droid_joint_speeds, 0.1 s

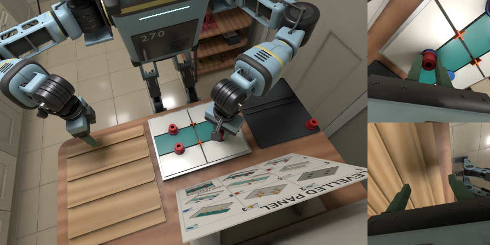R joints 116 74 -88 125 91 -91 -40, 400 -346 106, 1 1 -100, -100 0 -1, 81. L joints 115 21 -96 89 90 -83 -166, 526 68 56, 0 -1 -100, -81 -58 0, 28. Torso joints 419. Base. Camera 811 -108 701, -50 9 -86, 30 95 -7

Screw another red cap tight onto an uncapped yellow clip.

[0.00, 0.00, 0.00, 0.00, 0.00, 0.00, 0.00, 0.26, 0.00, 0.00, 0.00, 0.00, 0.00, 0.00, 0.00, 1.00, 0.000, 0.000, 0.000, 0.00]
